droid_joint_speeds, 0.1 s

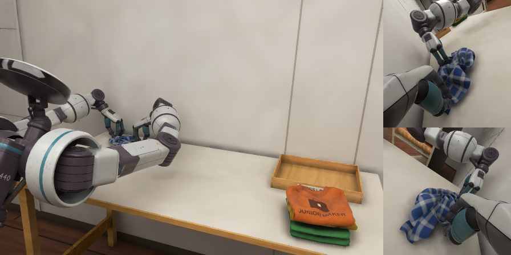R joints 116 10 -61 50 96 -79 -56, 933 75 819, 0 4 -100, -1 100 4, 0, tips 22 51 151, 30 69 153, 6 66 152. L joints 115 31 -54 45 99 -89 -71, 960 277 819, 1 -4 -100, -14 99 -4, 0, tips 22 -51 151, 30 -67 154, 5 -67 152. Torso joints 239. Base. Camera -630 -928 1487, 87 39 -30, 41 -91 3

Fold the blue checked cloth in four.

[0.02, 0.05, 0.02, 0.13, 0.00, -0.02, 0.09, 1.00, 0.000, 0.000, 0.000, 0.000, 0.000, 0.000, 0.000, 0.000, 0.000, 0.00, 0.06, 0.02, 0.15, 0.00, -0.02, 0.10, 1.00, 0.000, 0.000, 0.000, 0.001, 0.010, 0.002, 0.000, 0.000, 0.000, 0.000, 0.000, 0.000, 0.00]
